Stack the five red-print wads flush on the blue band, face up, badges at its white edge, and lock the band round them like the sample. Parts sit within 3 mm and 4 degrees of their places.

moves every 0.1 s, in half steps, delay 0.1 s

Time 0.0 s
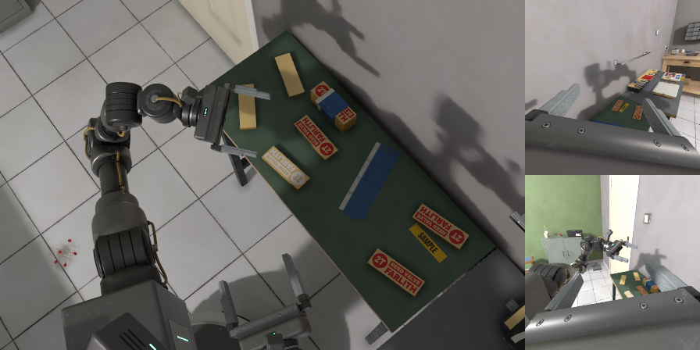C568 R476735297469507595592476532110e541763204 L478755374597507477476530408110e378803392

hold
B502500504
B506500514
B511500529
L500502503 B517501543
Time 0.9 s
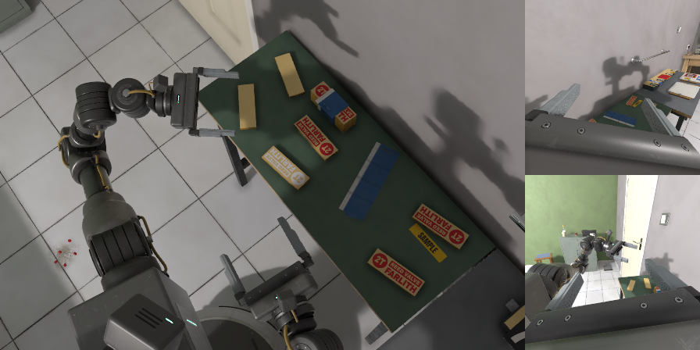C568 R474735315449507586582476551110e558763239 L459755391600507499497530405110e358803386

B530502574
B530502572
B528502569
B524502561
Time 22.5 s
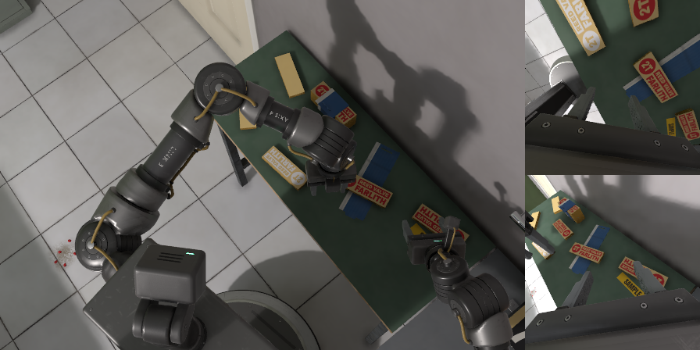C568 R565817339494568573600502507072e592788235 L511829368494600497599506513060e459737385

L488516583535482509500e524480470
L488514583536482508500e525488472
L488516580536482508500
L486516582536482508500
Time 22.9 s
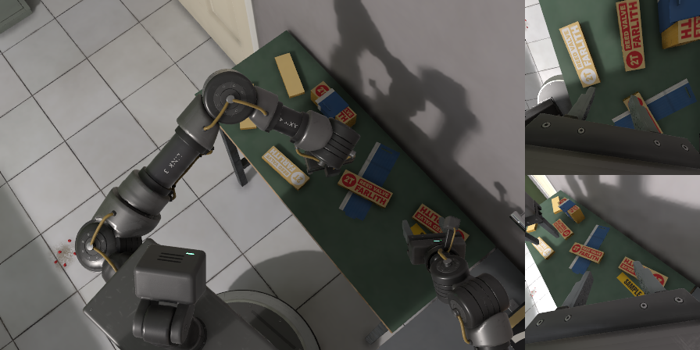C568 R565817339494568573600502507072e592788235 L509832385488597520596507527060e464736380

L488516583535482509500
L488516580535482509500
L487516577533482508500
L487518572532484507500
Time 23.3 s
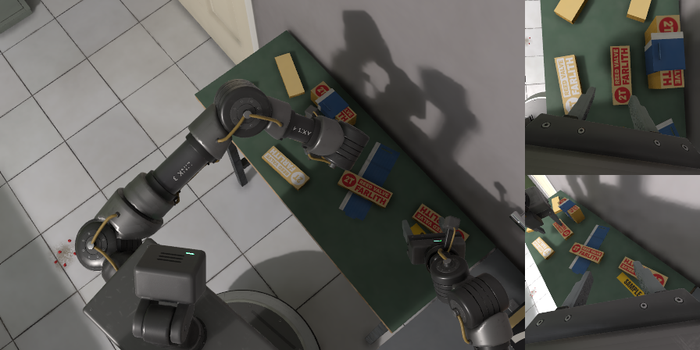C568 R565817339494568573600502507072e592788235 L507835401478589540591504541060e470741376

L489522560527488506500
L491522543520490505500
L494520524513494504500
L498516511
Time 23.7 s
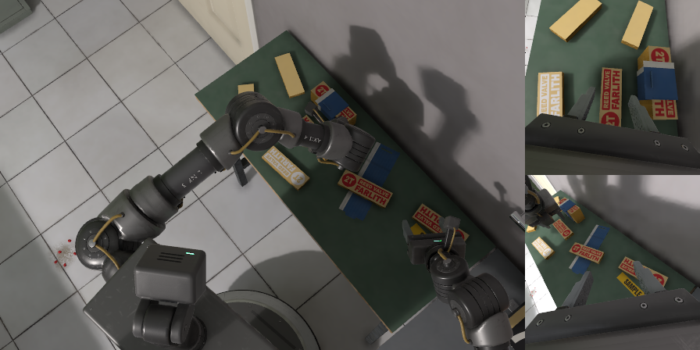C568 R565817340494568573600502507072e592788235 L505839411472582550588500548060e475749373

L499508504
hold
hold
hold
L500508500
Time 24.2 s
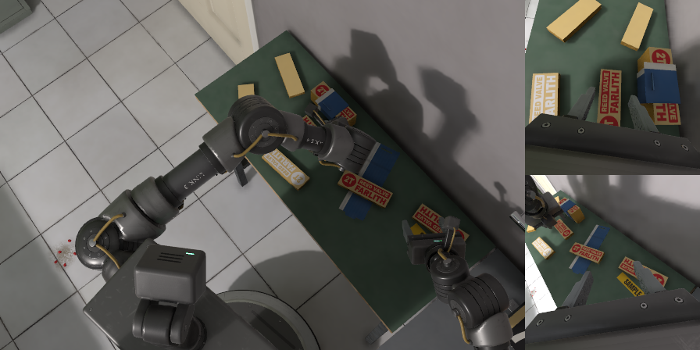C568 R565817339494568573600502507072e592788235 L505840412472581551588500548060e475750373

L500516500500498500500
L499526499
L499530499
L499526499
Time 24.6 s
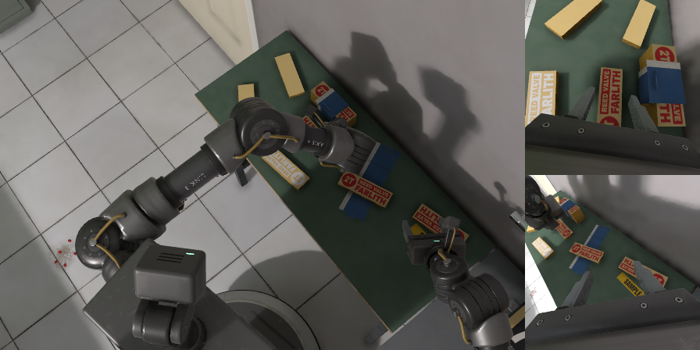C568 R565817339494568573600502507072e592788235 L505844411471581551587500549060e476754373

L500518500
L501508501
L500504500
hold
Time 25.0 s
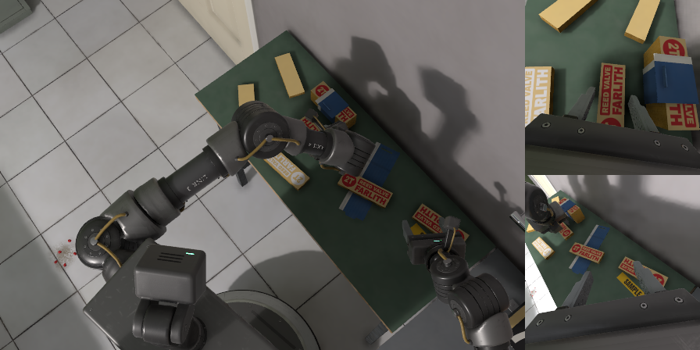C568 R565817339494568573600502507072e592788235 L505847412471581551587500549060e476756372

hold
hold
L500500500500500500481
hold
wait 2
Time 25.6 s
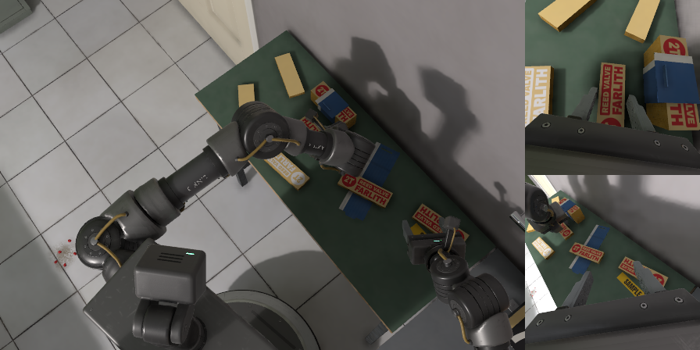C568 R565817339494568573600502507072e592788235 L505848411471581551587500549045e476756372

hold
hold
L500494500500500500494
L500484500
L500470500
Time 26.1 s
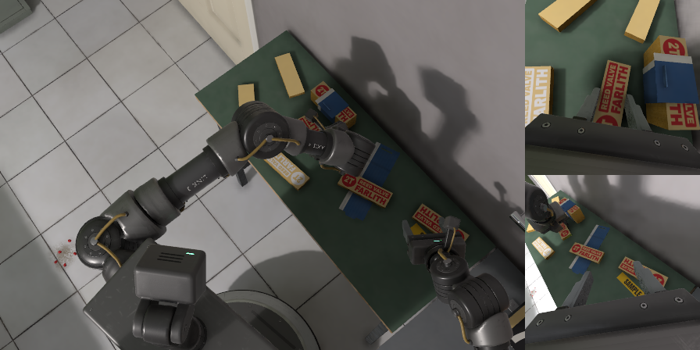C568 R565817340494568573600502507072e592788235 L505846411471581551587500549045e476755372

L500454500e496458496
L501442499500504500500
L505438494500510500500
L508446491500518500500
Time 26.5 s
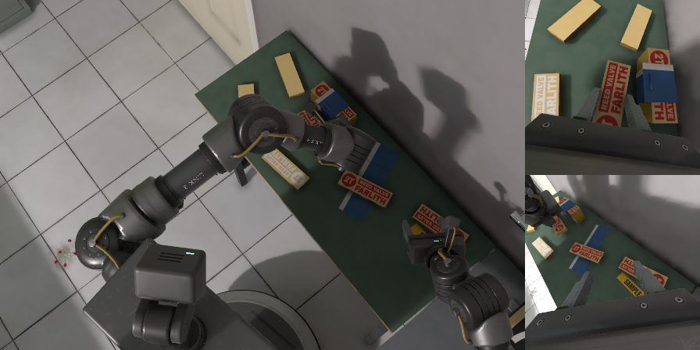C568 R565817339494568573600502507072e592788235 L505836411473581552589500546045e474746372

L512458489500526500500
L516468488500534500500
L519476485500538500500
L520478483500540500500
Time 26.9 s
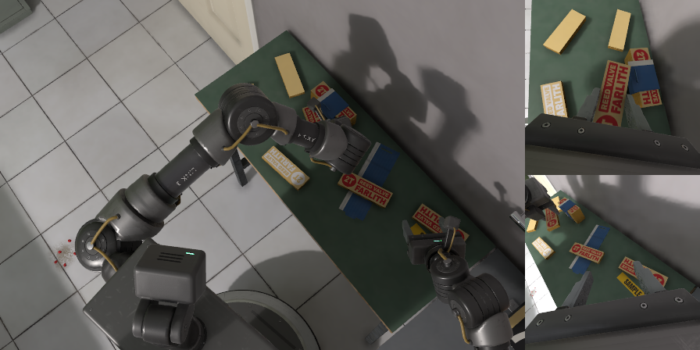C568 R565817339494568573600502507072e592788235 L509829408485581557597500525045e471736373

L522480482500540500500
L522480482500540500500
L522480482500540500500
L519482482500540500500e473482519
